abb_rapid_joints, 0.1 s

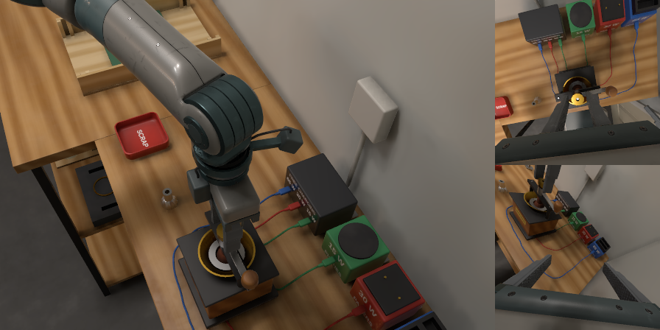R joints -4 2 10 115 30 -68 114, 579 -232 164, 71 31 -63, 65 -64 42, 128. L joints 66 15 -86 83 67 -84 -111, 613 22 186, 0 0 -100, 2 -100 0, 43. Torso joints 930. Camera 503 -313 831, 23 55 -80, 93 -36 2
T_ROB_R: MoveAbsJ [-4.1,1.7,10.3,115.3,29.5,-68.0,114.5], vmax, fine, tool0;
T_ROB_R: g_MoveTo 128.0;
T_ROB_L: MoveAbsJ [65.8,15.1,-86.5,82.6,66.8,-84.2,-110.9], vmax, fine, tool0;
T_ROB_L: g_MoveTo 42.8;
Set_torso [930.2];

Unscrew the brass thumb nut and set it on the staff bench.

T_ROB_L: MoveAbsJ [65.8,15.1,-86.5,82.6,66.9,-84.3,-110.8], vmax, fine, tool0;
T_ROB_L: g_MoveTo 2.8;
